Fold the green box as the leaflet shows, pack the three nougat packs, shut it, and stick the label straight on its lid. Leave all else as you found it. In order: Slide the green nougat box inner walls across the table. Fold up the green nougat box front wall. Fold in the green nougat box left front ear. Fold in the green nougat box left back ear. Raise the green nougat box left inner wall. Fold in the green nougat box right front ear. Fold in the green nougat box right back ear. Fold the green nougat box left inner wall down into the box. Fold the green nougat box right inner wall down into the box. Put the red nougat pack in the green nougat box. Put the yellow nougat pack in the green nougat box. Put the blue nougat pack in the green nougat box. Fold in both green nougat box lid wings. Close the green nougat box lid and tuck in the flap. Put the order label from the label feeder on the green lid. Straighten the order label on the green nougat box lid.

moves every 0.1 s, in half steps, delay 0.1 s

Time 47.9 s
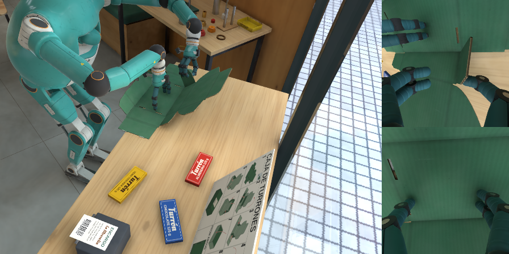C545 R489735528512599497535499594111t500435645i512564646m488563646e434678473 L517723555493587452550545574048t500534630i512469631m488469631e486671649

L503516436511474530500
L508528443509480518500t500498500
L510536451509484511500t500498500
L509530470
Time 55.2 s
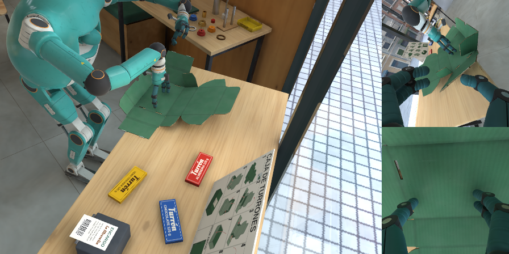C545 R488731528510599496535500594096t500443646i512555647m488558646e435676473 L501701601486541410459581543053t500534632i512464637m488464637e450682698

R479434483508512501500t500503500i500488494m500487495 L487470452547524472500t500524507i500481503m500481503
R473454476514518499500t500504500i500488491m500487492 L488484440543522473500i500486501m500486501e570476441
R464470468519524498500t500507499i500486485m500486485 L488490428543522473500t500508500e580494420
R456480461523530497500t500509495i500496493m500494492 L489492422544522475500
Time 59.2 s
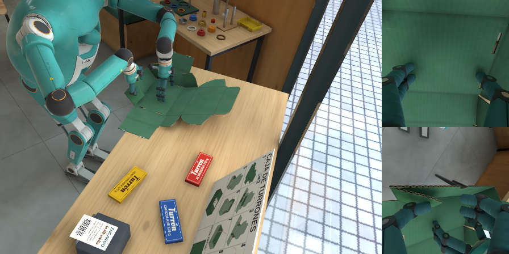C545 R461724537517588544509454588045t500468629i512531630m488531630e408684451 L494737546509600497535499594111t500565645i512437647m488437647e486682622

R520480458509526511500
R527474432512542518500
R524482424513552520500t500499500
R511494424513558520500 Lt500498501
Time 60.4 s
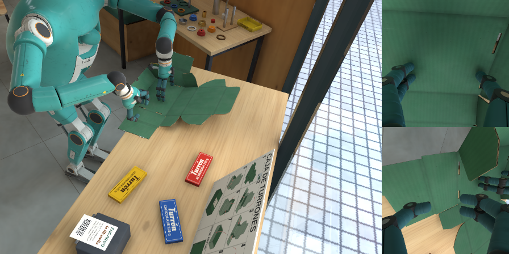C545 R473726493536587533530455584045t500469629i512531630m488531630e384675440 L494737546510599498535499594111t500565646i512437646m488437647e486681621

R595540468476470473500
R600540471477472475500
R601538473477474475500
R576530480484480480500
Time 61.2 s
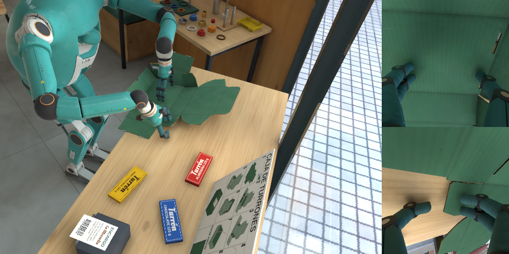C545 R500736484550582527494473596045t500469629i512531630m488531630e399686447 L494737546510600498535499594111t500565646i512437646m488437647e486681621

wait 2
R504504499
hold
R504504499 Li500497501
hold
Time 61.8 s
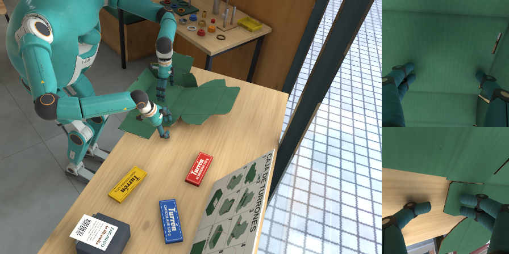C545 R500736484550582526494473596045t500469629i512531630m488531630e399686447 L494737546510600498535499594111t500565646i512437647m488437647e486681621

hold
R513502526 Lt500498500
R520498551 Li500497500
R515486557504498505500
R505470547508498509500
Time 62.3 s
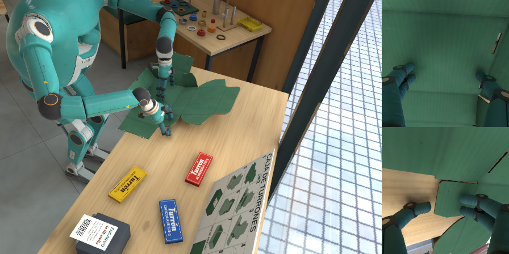C545 R502736490550582526494473596045t500469629i512531630m488531630e403687449 L494737547509600497535499594111t500564645i512437647m488437647e486681622

R493454536513498516500t500499500
R489446527518498522500
R498448532520504528500 Li500498499
R512458544522510534500t500501500e555476527 Lt500498501
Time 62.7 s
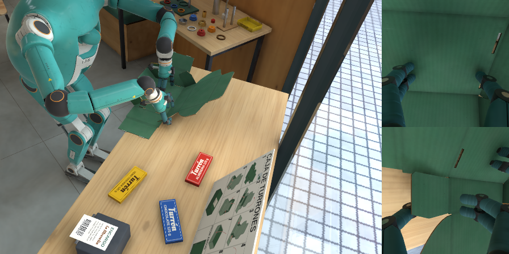C545 R501727498541585534496464593047t500467629i512531630m488531630e408684451 L494737547509600497535499594111t500564645i512436647m488437647e486681622

R527474550523518538500 Le498504491
R538488554520526538500
R544506555515526534500t500502500
R546522550508524527500t500503499
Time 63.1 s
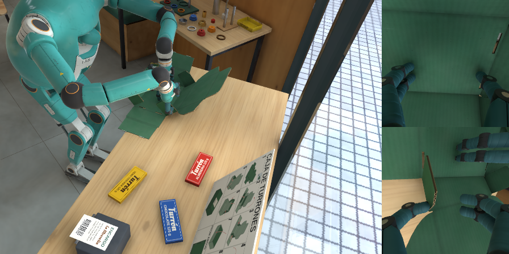C545 R505721508524587544519451585048t500465630i512531630m488531630e421680459 L494737546510600498535499594111t500565645i512437646m488437647e486681621

R540536537502520519500t500503500 Li500497501
R531538526499514511500
R515522509
R498496491499498496500
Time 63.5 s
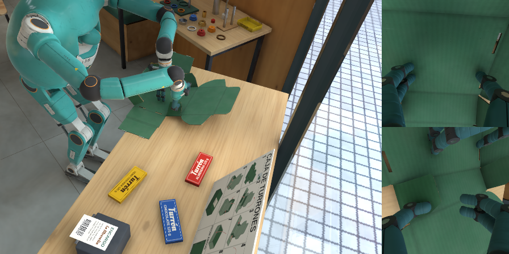C545 R512726517516588545538453579045t500469629i512531630m488531630e432681471 L494737546510600498535499594111t500565645i512436646m488437647e486681621

R472474466497484484500
R452464444494474474500t500499500 Lt500498501
R445478429490468465500
R447494422486468463500
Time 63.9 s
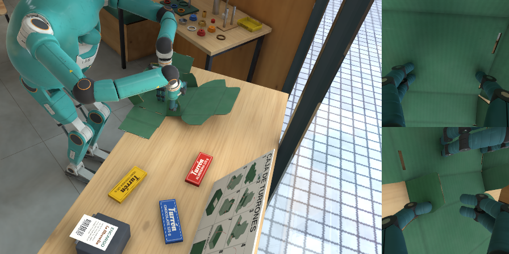C545 R507722511521587544525452584044t500469629i512531630m488531630e424681462 L494737546510600498535499594111t500565645i512436646m488437647e486681621

R454500414494482479500t500499500e422492442
R461494410507500502500
R472492430522516524500
R479492458533524538500
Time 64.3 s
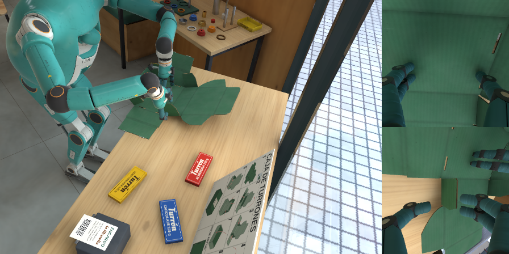C545 R497720494529585543507453588046t500468629i512531630m488531630e408679450 L494737546510600498535499594111t500565646i512437647m488437647e486681621

R484494474537528542500
R487492477538530544500
R484494477538530544500 Lt500497501
R484494477538530544500
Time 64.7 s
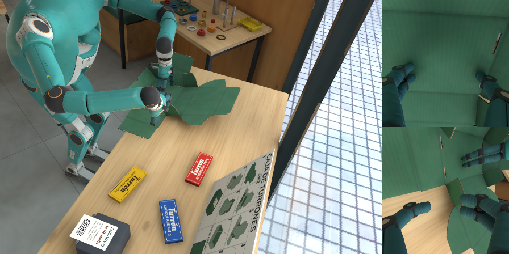C545 R492717487516578561539439569046t500468629i512531630m488531630e409680450 L494737546510600498535499594111t500565646i512437647m488437647e486681621

R483494475538530544500
R482494478539530543500
R485498481539530543500
R489500486538530544500e498512501
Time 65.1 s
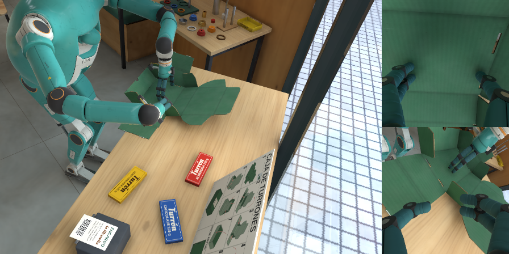C545 R487715483509561579571441538046t500468629i512531630m488531630e409683451 L494737546510600498535499594111t500565646i512436646m488437647e486680621

R496504498538528544500
R502506509538530544500
R505510516538530541500
R507512518538530541500
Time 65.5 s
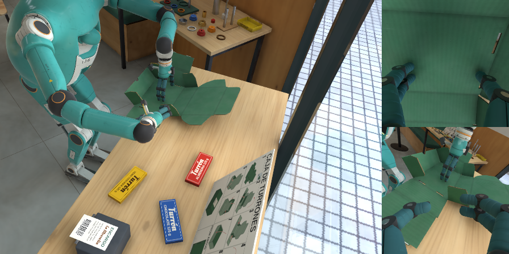C545 R486715482511540591592462505046t500468629i512531630m488531630e408687452 L494737546510600498535499594111t500564646i512436647m488437647e486681621

R507512518538530544500
R507510518538530544500e467554506
R507510518539530543500e460568514
R505512516537528540500e456564512
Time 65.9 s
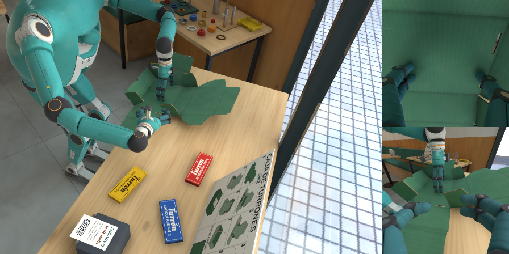C545 R487716487523519595597495477046t500468629i512531630m488531630e403696453 L494737546510600498535499594111t500564646i512436647m488437647e486681621

R505508509523518525500
hold
hold
hold
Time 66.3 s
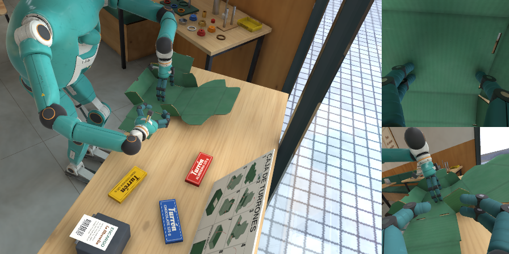C545 R488717489534507594592518466046t500468629i512531630m488531630e397705454 L494737546510600498535499594111t500564646i512436647m488437647e486681621

Ri500501501m500501501
Rt500491505i500510506m500510506
Rt500469509i500533511m500533511
Rt500448504i500556504m500557504 Li500498501
Rt500444493i500559493m500559493
Rt500461489i500539489m500538489
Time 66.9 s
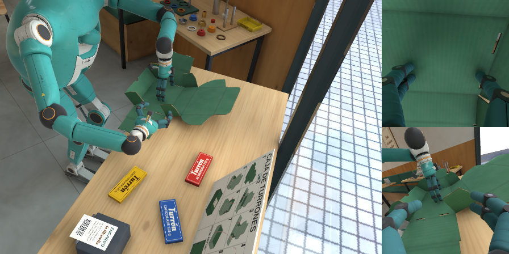C545 R488717489534507594592518466103t500441639i512561642m488561642e397704454 L494737546510600498535499594111t500564646i512436647m488437647e486681621

R502502499t500480491m500517491 Lt500498500
Rt500490494i500507495m500507495
hold
R504502502t500503504i500496502m500495503 Li500498500
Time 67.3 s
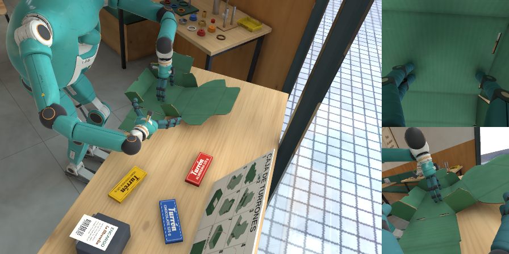C545 R488717489534507594592518466126t500401628i512600631m488600631e397705454 L494737547509600497535499594111t500564645i512436647m488437647e486681622

R515502522t500511510i500488508m500487508 Lt500498501
R525504544501500502500t500512510i500487508
R529504556t500509507i500488508m500489508
R527502556t500507505i500492505m500493504
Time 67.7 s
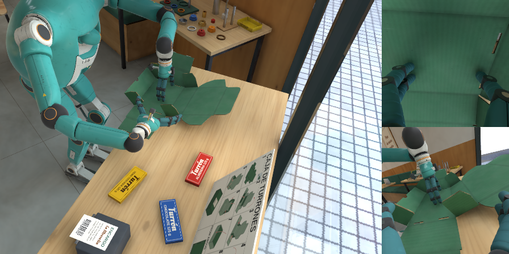C545 R490717494534507594592519466126t500407634i512592636m488591636e398706456 L494737546509600497535499594111t500565645i512437647m488437647e486681622

R517502550t500502501i500498501m500499501
R507502543t500508505i500494503m500494503
R488502533t500501500i500499500m500499500 Lt500498501
R472502520499500498500t500506504i500495503m500495503
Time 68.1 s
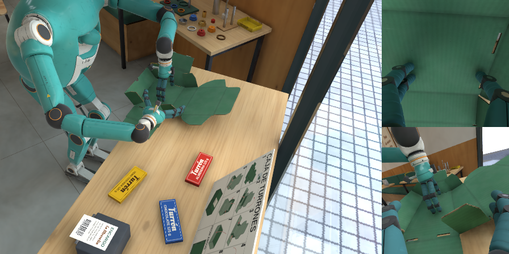C545 R493717505534507594592519466126t500414638i512585640m488586640e400708459 L494737546510600498535499594111t500565645i512436647m488437647e486681622

R464500513498500494500t500499499i500502499m500501499
R463500514498500494500t500505502i500498501m500496502e459502484
R462502513499500496500t500498499i500502499m500498501
R460504514499500496500
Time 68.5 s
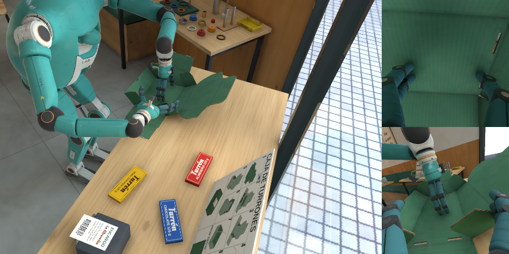C545 R487715509534507594593514465126t500417640i512583641m488587639e392710456 L494737546510600498535499594111t500565645i512437647m488437647e486681621

R460508514500498497500m500496503
R460512514499498498500m500495503
R464518513499500496500m500494504
R469526512497500490500
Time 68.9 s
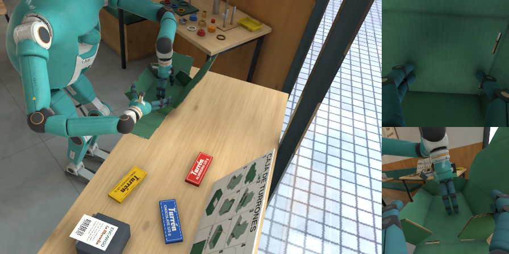C545 R478715513535507594593507465126t500415640i512584641m488586639e384711454 L494737546510600498535499594111t500565645i512437647m488437647e486681621

R479532506493500482500
R490532503492498481500m500497502
R496524501496498488500 Li500498500
Rm500498501
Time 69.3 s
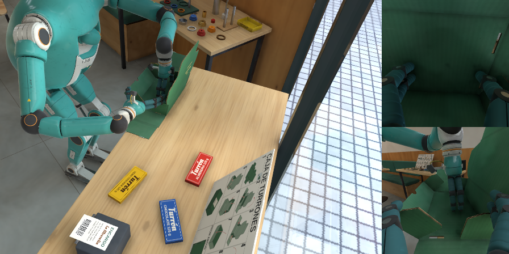C545 R473718515536507593593491465126t500415639i512584641m488583642e378714455 L494737546510599498535499594111t500565646i512437647m488437647e486681621

hold
hold
Rt500503501
Rt500502501i500497502m500493504
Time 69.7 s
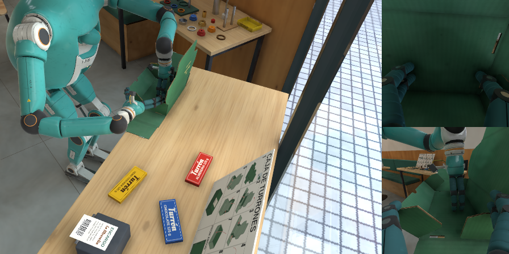C545 R473719515535507593593490465126t500413639i512584641m488583642e378715455 L494737546510599498535499594111t500565646i512436646m488437647e486681621

R508514494t500501501i500489506m500486505
R509514492501500502500t500499500
R511514491i500489504m500488503
R509512492501500502500i500491502m500489502
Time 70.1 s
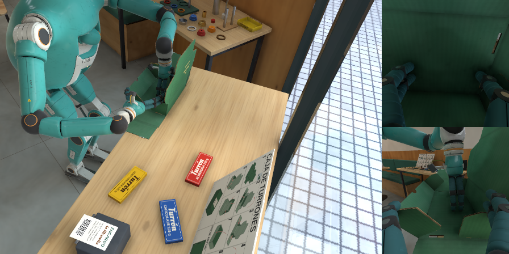C545 R473719514535507593593491465126t500412638i512576645m488575645e378714455 L494737546510599498535499594111t500565646i512436646m488437647e486681621

R509512492i500486501m500485501
R511514494i500488500m500486501 Li500498501
R512514496i500489500m500488501
R510514497i500496500m500494501
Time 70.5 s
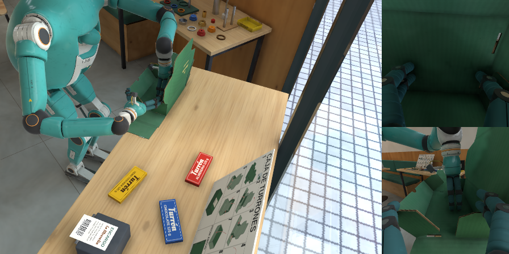C545 R475718514535507593593492465126t500411637i512561647m488562646e380714456 L494737546510599498535499594111t500565646i512436646m488437647e486681621

R510516497t500506504i500501500m500499501
R512516498t500523511i500492501m500490501
R512516498t500536514i500481501m500480501
R512518496497502497500t500542512i500474500m500473500
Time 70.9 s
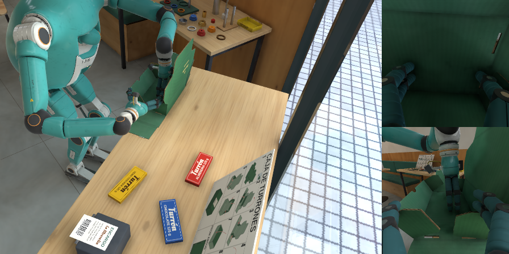C545 R476718514535507593594493465125t500415640i512557647m488558647e381714456 L494737546510599498535499594111t500565646i512437647m488437647e486681621

R510520497496500495500t500534505i500478498m500477499
R510520500498500494500t500527497i500487498
R508516501t500516495i500499500m500497500
R507516502t500505495i500509501m500505501 Li500498500
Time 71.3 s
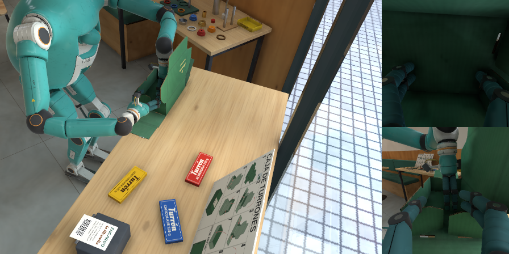C545 R478719513536507593593490465058t500459651i512531646m488535647e382715457 L494737546510600498535499594111t500565646i512437647m488437647e486681622

R506514501t500494497i500514501m500509500
Rt500489499i500514500m500511500
Rt500487500i500511500m500511500
R503516497500500503500t500488500i500508500m500509500
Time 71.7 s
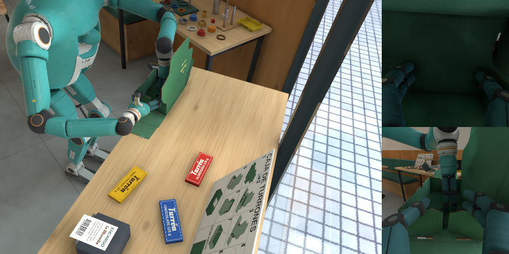C545 R478719514536506593593488465063t500462646i512542647m488541647e383715457 L494737546510599498535499594111t500565646i512436646m488437647e486681621

Rt500490500i500506500m500507500
Rt500491499m500505499
Ri500503499m500504499
Rt500493499
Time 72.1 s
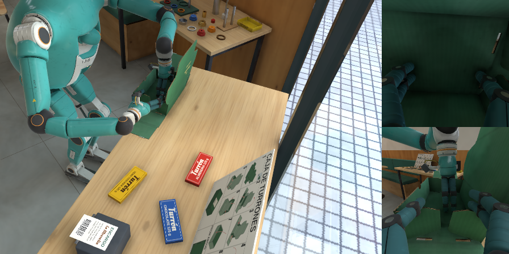C545 R479718514536506593593488465080t500453646i512551647m488550647e383715457 L494737546510599498535499594111t500564646i512436646m488437647e486681621

Ri500502500m500502500
Rt500494500i500502500
Rm500501500 Lt500497501i500501501m500502500
Rt500494500 L497496503t500489500i500510500m500510500
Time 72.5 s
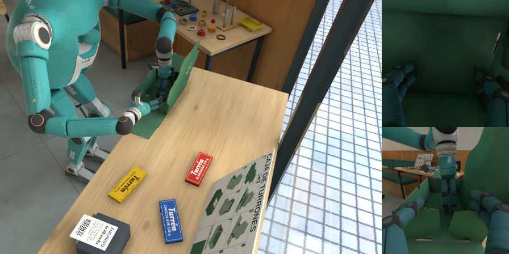C545 R479718514536506593593488465085t500451646i512553647m488553647e383715457 L494737546510599498535499594111t500564646i512436646m488437647e486681621

L493452503t500488500i500512500m500512500
L491408502i500512500m500512500
L490392503t500495500i500512500m500512500
L494400518498496504500t500496500i500512496m500512495
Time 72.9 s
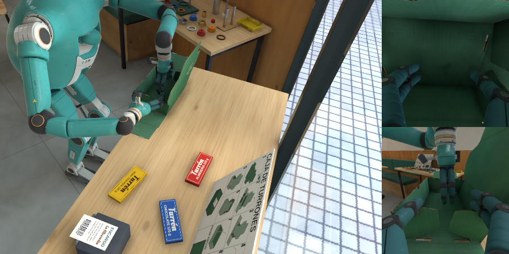C545 R479718514536506593593488465087t500449646i512553647m488554647e383715457 L493727547510599499535497594089t500554646i512447646m488448647e487676621

R497522497i500501500 L502408537491492508500t500496500i500512493m500512491
L507428563484488513500t500493500i500513486m500513485e505472583
L515452588478482518500t500492496i500510487m500507490
L517468601472478520500t500491492i500504493m500504493
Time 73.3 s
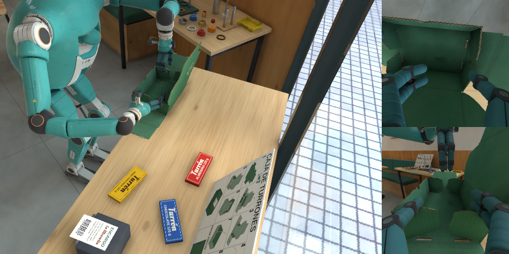C545 R479718514536506593593488465087t500449646i512554647m488554647e383715457 L492707555506600493530505595069t500549646i512462639m488464638e489667630

L519472603471478521500t500491489i500502496m500502497
L519478603471476521500t500490487i500501499
L517486604468474524500t500489496i500505498m500504499
L513498600464474526500t500504504i500501500m500501500e423498637
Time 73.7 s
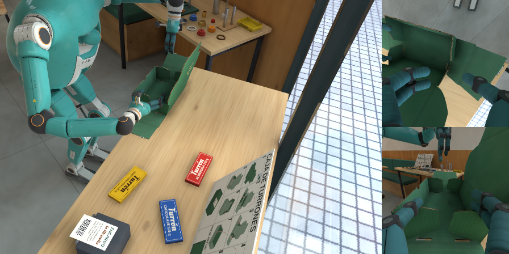C545 R479718514536506593593488465088t500449646i512554647m488554647e383715457 L495701576495596472510528595051t500536635i512468631m488469631e483668661

L511508594463472527500t500502502e413490624
L508514583463472524500t500499496i500499500e409482607
L506518577466474522500t500491495i500505498m500505498e411464587
Re499498498 L505520570469476522500t500498495i500499500m500499500e419454568
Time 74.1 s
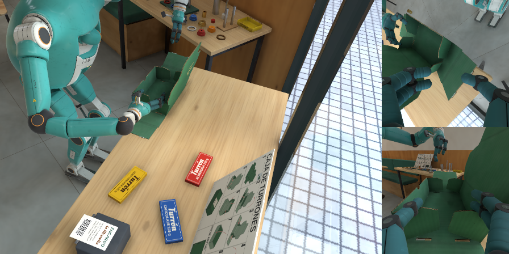C545 R479718514536506593593488465088t500449646i512554647m488554647e383715457 L496701596486583445484552584048t500535634i512470631m488470631e464667688

L506522562471476521500
L504526553472478520500t500502498
L501536543472478520500
L494560533468474524500e455540531
